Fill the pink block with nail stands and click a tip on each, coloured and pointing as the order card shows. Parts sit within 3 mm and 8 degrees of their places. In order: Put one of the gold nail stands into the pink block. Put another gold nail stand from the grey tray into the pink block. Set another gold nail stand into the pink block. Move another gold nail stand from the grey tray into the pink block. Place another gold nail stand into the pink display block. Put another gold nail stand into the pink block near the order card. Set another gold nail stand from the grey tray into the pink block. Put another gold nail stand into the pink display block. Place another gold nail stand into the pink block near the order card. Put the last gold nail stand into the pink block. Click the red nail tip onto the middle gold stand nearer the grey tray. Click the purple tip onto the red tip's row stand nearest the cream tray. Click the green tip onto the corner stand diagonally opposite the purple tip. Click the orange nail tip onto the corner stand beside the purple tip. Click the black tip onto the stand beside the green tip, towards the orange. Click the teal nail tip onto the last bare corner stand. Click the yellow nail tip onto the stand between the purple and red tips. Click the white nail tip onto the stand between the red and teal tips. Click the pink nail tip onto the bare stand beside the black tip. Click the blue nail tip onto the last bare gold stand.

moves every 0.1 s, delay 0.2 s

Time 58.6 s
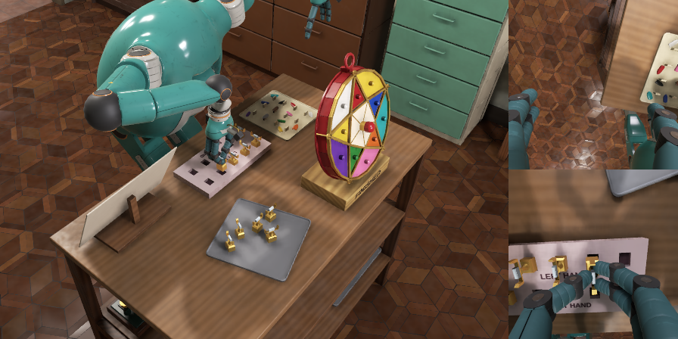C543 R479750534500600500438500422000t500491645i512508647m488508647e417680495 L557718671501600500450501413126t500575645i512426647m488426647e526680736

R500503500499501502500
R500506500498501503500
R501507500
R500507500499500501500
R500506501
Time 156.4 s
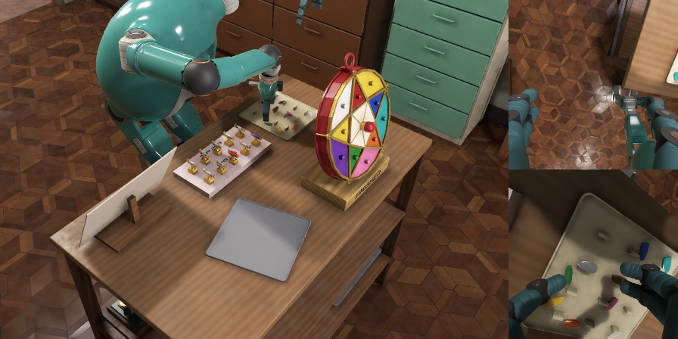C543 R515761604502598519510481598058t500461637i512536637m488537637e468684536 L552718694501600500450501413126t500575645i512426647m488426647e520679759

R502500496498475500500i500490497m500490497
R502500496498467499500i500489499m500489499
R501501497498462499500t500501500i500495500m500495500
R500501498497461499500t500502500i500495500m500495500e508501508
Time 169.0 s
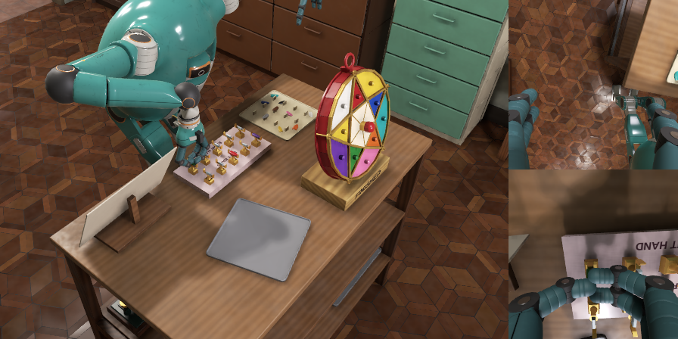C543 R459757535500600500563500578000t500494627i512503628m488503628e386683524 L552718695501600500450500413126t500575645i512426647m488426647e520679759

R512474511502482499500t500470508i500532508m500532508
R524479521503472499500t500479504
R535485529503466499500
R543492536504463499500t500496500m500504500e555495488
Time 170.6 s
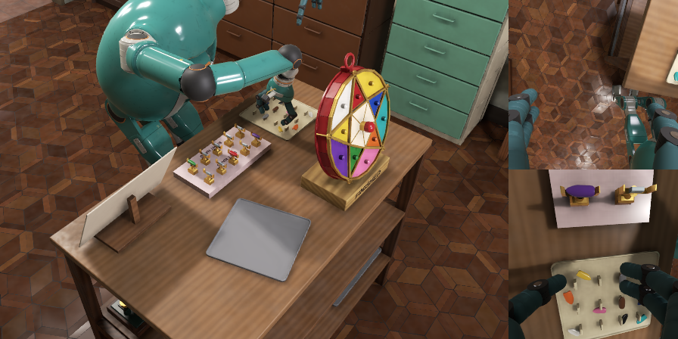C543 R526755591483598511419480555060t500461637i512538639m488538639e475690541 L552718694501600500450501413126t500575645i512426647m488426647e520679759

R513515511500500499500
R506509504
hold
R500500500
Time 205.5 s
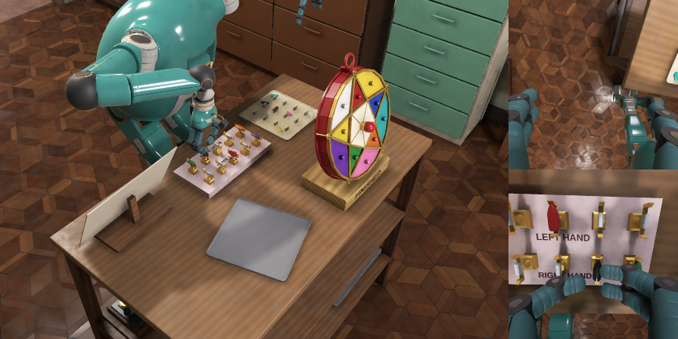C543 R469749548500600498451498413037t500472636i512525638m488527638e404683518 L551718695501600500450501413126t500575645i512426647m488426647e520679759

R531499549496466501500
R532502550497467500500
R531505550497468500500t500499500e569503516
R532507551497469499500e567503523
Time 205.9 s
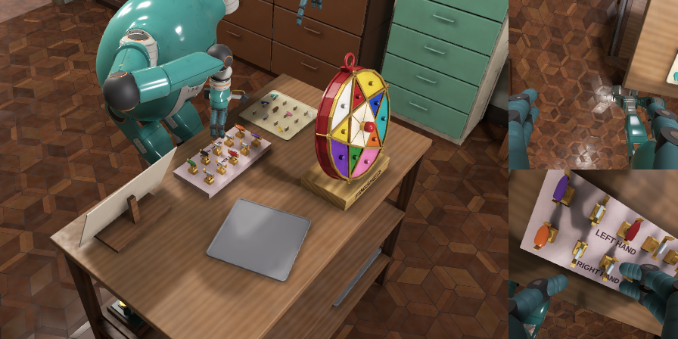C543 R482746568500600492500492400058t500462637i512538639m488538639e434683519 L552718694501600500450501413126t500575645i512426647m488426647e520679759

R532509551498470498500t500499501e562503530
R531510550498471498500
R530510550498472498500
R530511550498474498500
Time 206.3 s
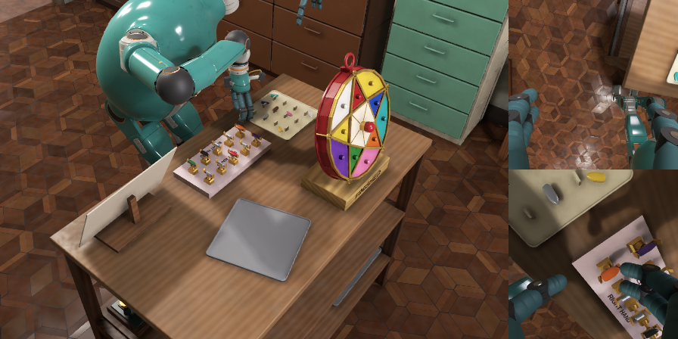C543 R496750589506599488545487412060t500461637i512538639m488538639e462685531 L552718695501600500450501413126t500575645i512426647m488426647e520679759

R531512549499475498500e540508541
R531512549499476498500e535507542
R530512548499479497500e530508541
R528512545500485498500
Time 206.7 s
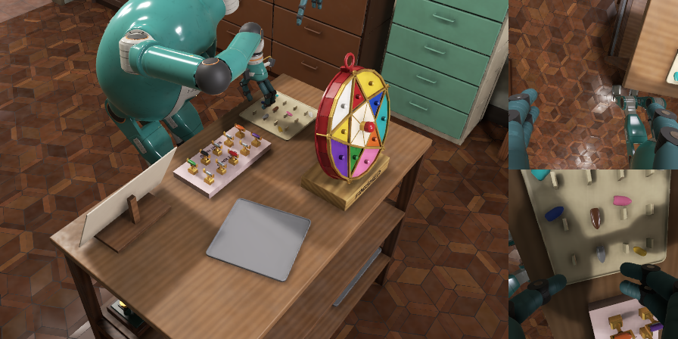C543 R512755614513599489578483440060t500461638i512538639m488538639e481688549 L552718694501600500450501413126t500575645i512426647m488426647e520679759

R525511539500492499500
R519509530500497499500
R513506521
R507503511
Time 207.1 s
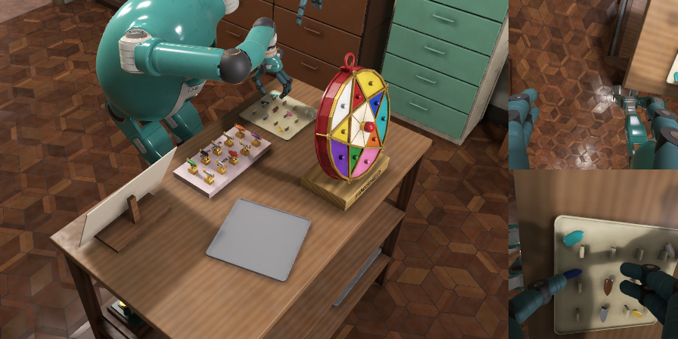C543 R523760631516598490586481453060t500461638i512538639m488538639e491692566 L552718695501600500450501413126t500575645i512426647m488426647e520679759

hold
hold
hold
R501500500501495500500
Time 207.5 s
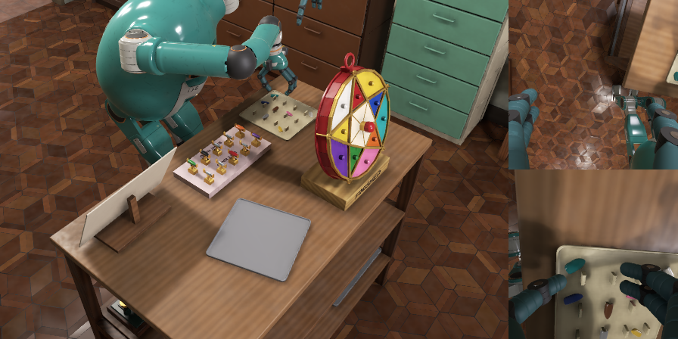C543 R525761634517598490586481453060t500461638i512538639m488538639e492693569 L552718694501600500450501413126t500575645i512426647m488426647e520679759

R502501501500491500500
R501506501500493500500
R500510500
R500510500
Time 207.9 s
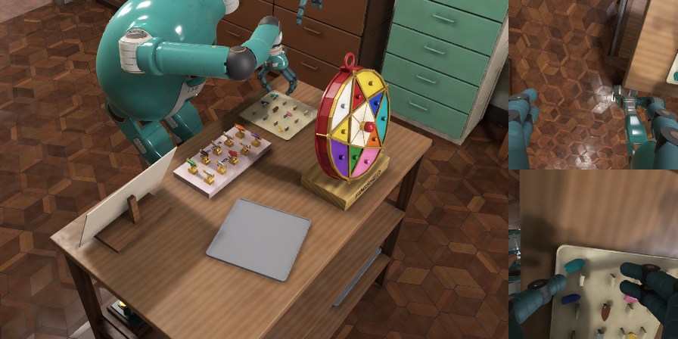C543 R526762634518598492590481461060t500461638i512538639m488538639e492694568 L552718694501600500450500413126t500575645i512426647m488426647e520679759

R501507500
R504503500500502500500
R507501500500504500500
R510500499500505500500
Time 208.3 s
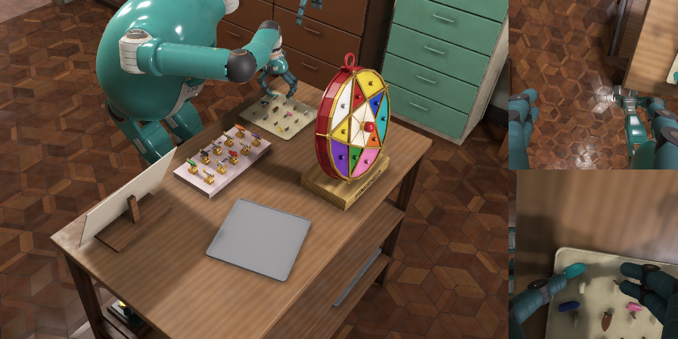C543 R526765634518598493590481461060t500461638i512538639m488538639e492696568 L552718694501600500450501413126t500575645i512426647m488426647e520679759

R511500498500505500500
R511500496500506500500
R510500495500507500500
R509500494500507500500
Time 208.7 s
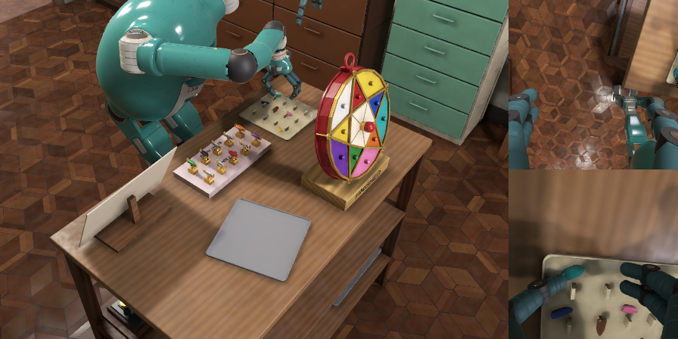C543 R531765633517598491586481453060t500461638i512538639m488538639e493696570 L552718695501600500450501413126t500575645i512426647m488426647e520679759

R507500494500506500500
R504500495500504500500
R501500498
R499499501
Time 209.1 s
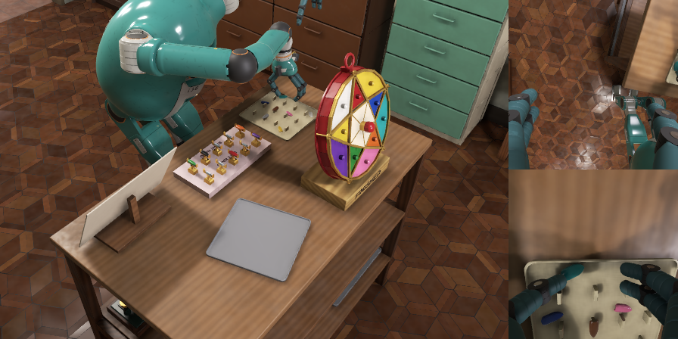C543 R534765631516598490582481446060t500461638i512538639m488538639e493696569 L552718694501600500450501413126t500575645i512426647m488426647e520679759

R498496502
R499491501
R500488500
R500491500
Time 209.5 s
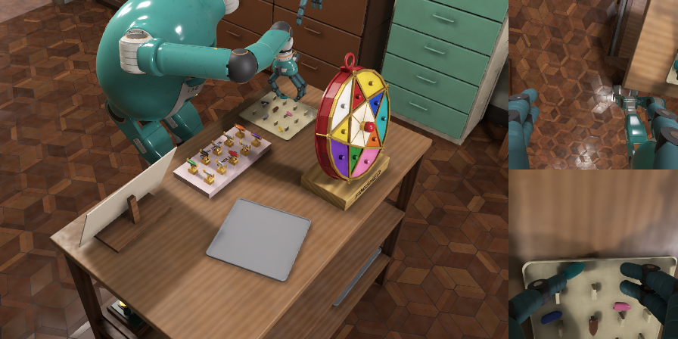C543 R533764631516598490582481445060t500461638i512538639m488538639e493695570 L552718695501600500450500413126t500575645i512426647m488426647e520679759

hold
hold
hold
R498500500500506500500
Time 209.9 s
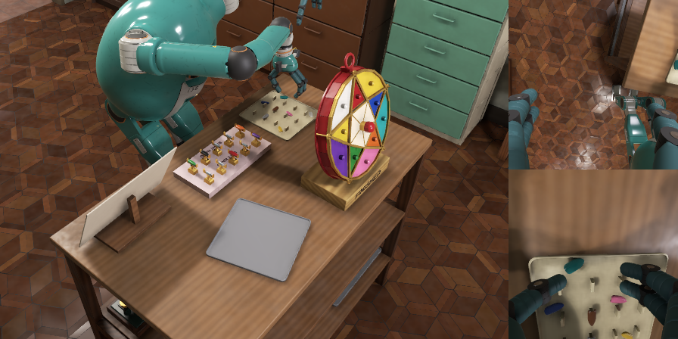C543 R533761631516598490582481445060t500461638i512538639m488538639e493694569 L552718694501600500450501413126t500575645i512426647m488426647e520679759

R497500499500512500500
R496500498500519500500
R497500498500526500500
R497500499500531500500
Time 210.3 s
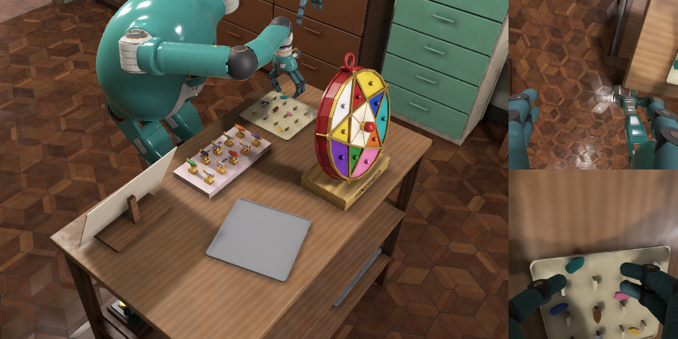C543 R532761630513598486567481429060t500461638i512538639m488538639e493694570 L552718694501600500450501413126t500575645i512426647m488426647e520679759

R497500499500533500500
R497500499500534500500
R497500498500533500500
R498500499500530500500
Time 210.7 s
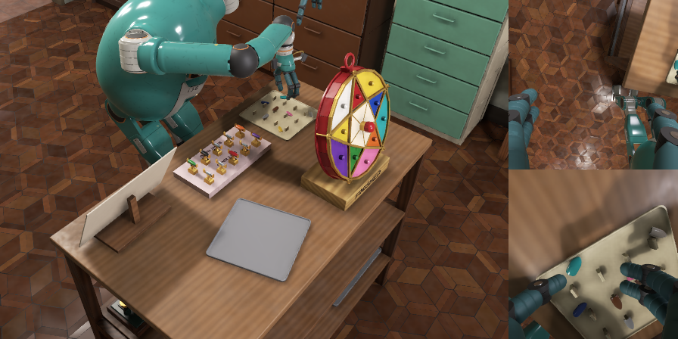C543 R531761629505598482525481405060t500461638i512538639m488538639e494694573 L552718695501600500450501413126t500575645i512426647m488426647e520679759

R497501499500527501500
R497501498500520501500
R497500498500513500500
R498499499500507500500
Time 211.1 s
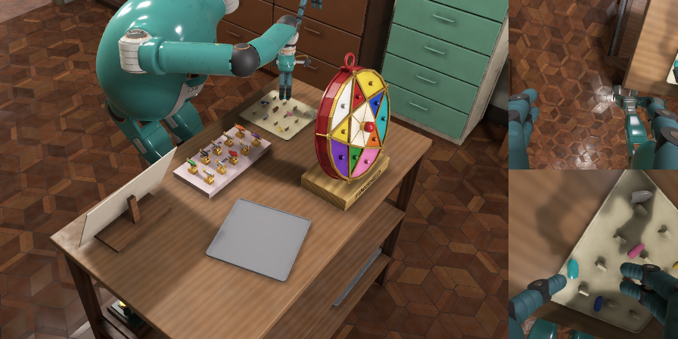C543 R529761629498598481492481402060t500461638i512538639m488538639e494695575 L552718695501600500450501413126t500575645i512426647m488426647e520679759

R499500500500502500500
hold
hold
R500506500500503500500e500498501
R500511500500506500500e501503502
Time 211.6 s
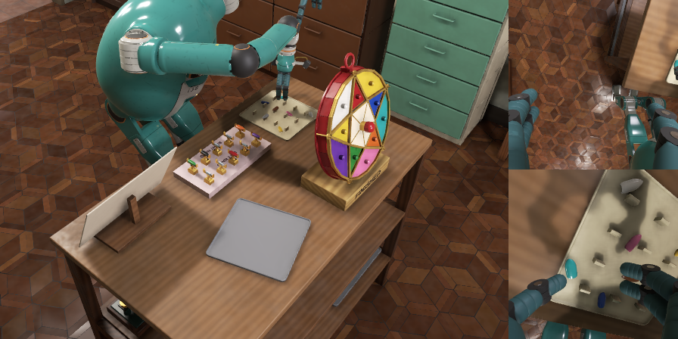C543 R529761629497598481486481403060t500461638i512538639m488538639e494695574 L552718695501600500450501413126t500575645i512426647m488426647e520679759

R500510500
R500507499500502500500
R499503497500506500500
R497502495500512500500
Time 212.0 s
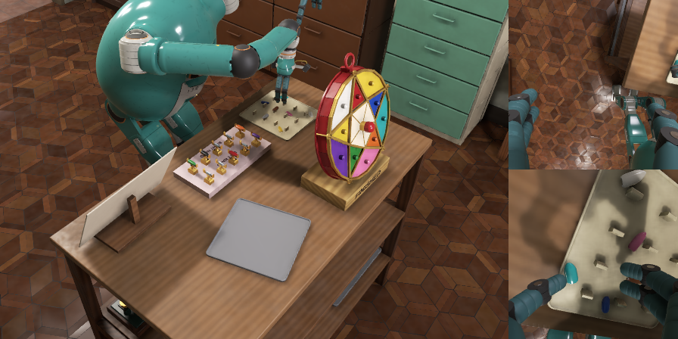C543 R529765629496598481480481404060t500461638i512538639m488538639e495696575 L552718695501600500450501413126t500575645i512426647m488426647e520679759

R495502494500518500500
R493500495500521500500
R491499496500523500500
R491500496500523501500
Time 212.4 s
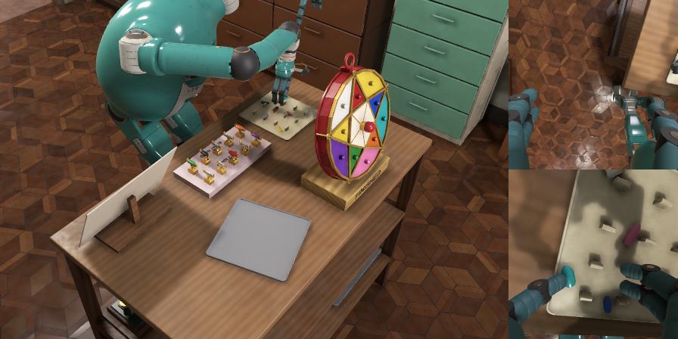C543 R527765627492598483457481412060t500461638i512538639m488538639e494697572 L552718694501600500450500413126t500575645i512426647m488426647e520679759

R492500497500521501500
R492500498500518500500
R495500499500511500500
hold
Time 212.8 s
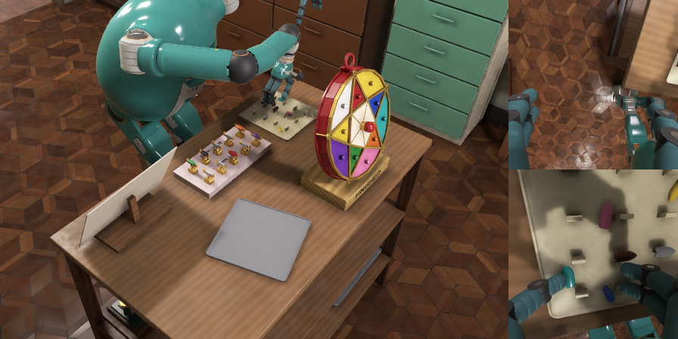C543 R523765626487598486434481427060t500461638i512538639m488538639e493697569 L552718694501600500450500413126t500575645i512426647m488426647e520679759

R501498501
R502496502
R501491501
R500488500
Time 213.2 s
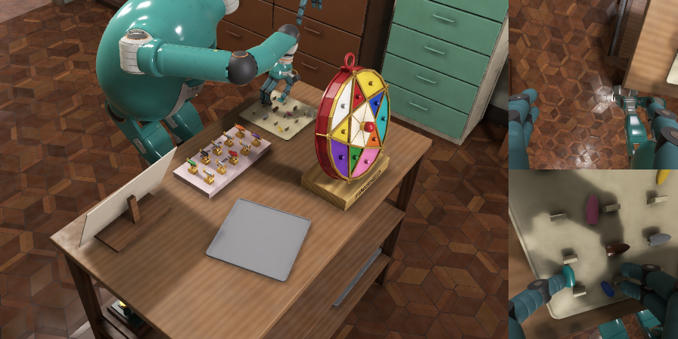C543 R522765626486598487429481432060t500461638i512538639m488538639e493697569 L552718694501600500450501413126t500575645i512426647m488426647e520679759

R500491500
hold
hold
hold
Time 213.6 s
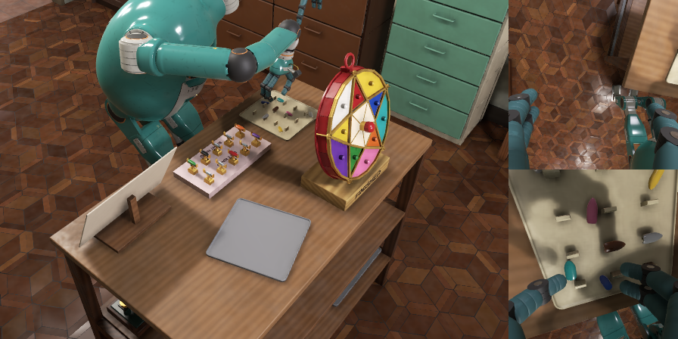C543 R523761626486598487430481432060t500461638i512538639m488538639e493695569 L552718694501600500450501413126t500575645i512426647m488426647e520679759

R501501501500493500500t500505495i500492492m500492492
R502502503500484499500t500512492i500488492m500488492
R502503503501475499500i500489494m500489494
R501502502502468499500i500491498m500491498
